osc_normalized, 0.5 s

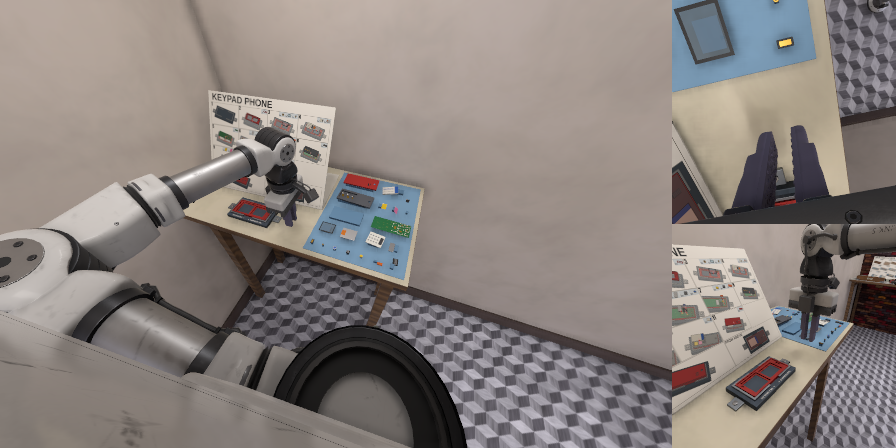R 609 252 59, 0 1 -100, -100 8 0, 13. Camera 244 20 531, 62 17 -77, 27 -96 0

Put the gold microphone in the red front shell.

[-0.137, -0.516, -0.045, 0.000, 0.000, 0.000, 0.76]
